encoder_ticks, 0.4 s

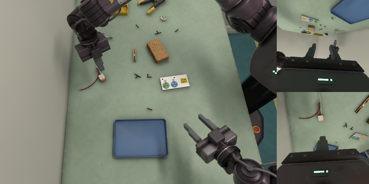R joints -29 131 -10 73 -37 63 38, 483 -541 938, 10 33 -94, -96 29 0, 0. L joints 108 27 -116 100 -2 37 88, 438 -142 996, -25 -87 -42, 96 -28 -1, 47. Torso joints 624. Base. Camera 695 -147 1674, -29 -27 -92, -68 74 0
1717,3544,1939,2882,1629,2770,2481,0,3281,2358,732,3187,2025,2465,3050,47,624,0,0,2048

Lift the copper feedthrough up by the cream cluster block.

1593,3499,1958,2794,1693,2775,2455,42,3281,2359,731,3189,2025,2465,3050,47,624,0,0,2048
